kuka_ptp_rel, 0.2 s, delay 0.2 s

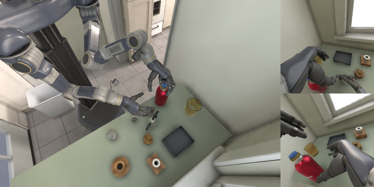R joints -33 15 25 103 9 -48 58, 585 -43 125, 47 76 -44, 85 -52 1, 94, tips 15 -8 124, 21 101 126, 4 102 125, -13 102 122, -28 101 104. L joints -51 72 50 79 -39 -79 13, 633 -23 241, 16 -41 -90, -97 -22 -8, 62, tips 15 -8 124, 24 -86 126, 6 -85 125, -10 -40 66, -21 -39 60. Torso joints 548. Camera 717 -346 736, -26 46 -85, 88 48 -1

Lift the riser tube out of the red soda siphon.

R: PTP_REL {A1 4.36, A2 4.07, A3 1.56, A4 -0.41, A5 3.84, A6 -9.41, A7 -7.85}
R: GRIP(94.4)
L: PTP_REL {A1 -0.18, A2 -2.83, A3 5.53, A4 7.49, A5 6.19, A6 0.44, A7 -0.67}
SET_torso({t1 0.8})
